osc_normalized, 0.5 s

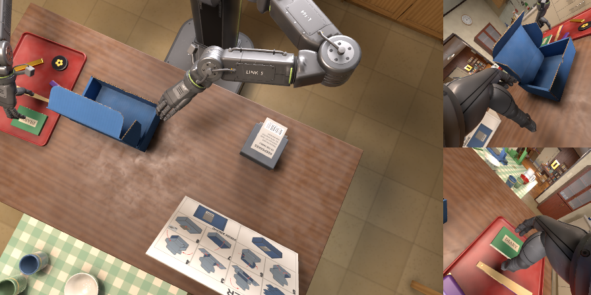R 624 -334 93, -1 1 -100, 100 6 -1, 64, tips 13 1 105, 20 79 105, 6 78 105, -8 33 55, -18 33 50. L 441 117 176, 17 -12 -98, -81 55 -21, 81, tips 13 11 103, 18 -88 104, 4 -89 105, -10 -90 102, -24 -87 86. Base. Camera 607 341 1047, -12 -5 -99, -41 91 1

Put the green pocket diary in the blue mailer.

[0.190, -0.079, -0.196, 0.000, 0.000, 0.000, -0.99, 0.000, -0.017, 0.000, 0.001, 0.020, -0.006, 0.000, 0.016, 0.003, 0.000, 0.000, 0.000, 0.000, 0.000, 0.000, 0.000, 0.002, 0.002, 0.000, 0.000, 0.000, -1.00, 0.000, 0.000, 0.000, 0.000, 0.000, 0.000, 0.000, 0.000, 0.000, 0.000, 0.000, 0.000, 0.000, 0.000, 0.000, 0.000, 0.000, 0.000]
